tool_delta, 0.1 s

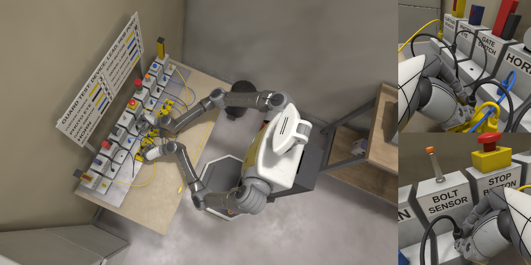R -237 1517 550, -61 70 -37, -54 -2 84, 1, tips 17 40 133, 18 64 134, 7 49 68, -11 46 60. L -197 1516 410, -53 71 47, 69 3 73, 0, tips 17 -40 134, 17 -64 135, 7 -48 68, -11 -47 60. Base. Camera 1580, 10 94 33, 99 -10 0

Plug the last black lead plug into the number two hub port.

R502501499500500500499t503527488i504473487m500499501r500500500 L503500500500499500500t504467484i506532484m500501500r500501500 B500500500
